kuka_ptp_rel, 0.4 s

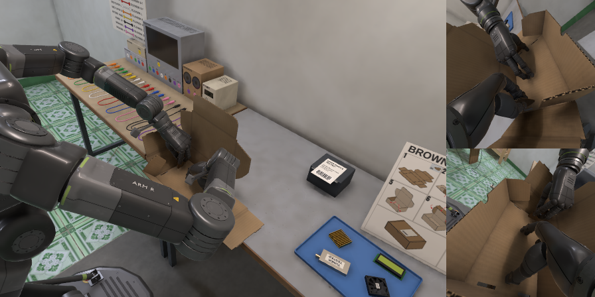R joints 53 41 -77 82 98 -48 -59, 451 -128 815, 2 3 -100, 12 99 3, 96, tips 15 -13 122, 24 106 124, 6 107 125, -10 40 66, -22 39 60. L joints 73 25 -104 87 69 -31 -9, 477 7 844, 18 4 -98, -25 97 0, 0, tips 14 -38 124, 24 -50 125, 6 -50 123, -10 -43 56, -22 -42 51. Torso joints 364. Base. Camera -13 -678 1555, 57 55 -61, 72 -69 6

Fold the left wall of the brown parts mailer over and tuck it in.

R: GRIP(89.8)
L: PTP_REL {A1 -0.39, A2 0.00, A3 0.01, A4 0.24, A5 -1.42, A6 0.11, A7 1.20}
L: SET_index({index_x -0.6, index_y 1.1, index_z -0.8})
L: SET_middle({middle_x 0.1, middle_y -0.9, middle_z 0.7})
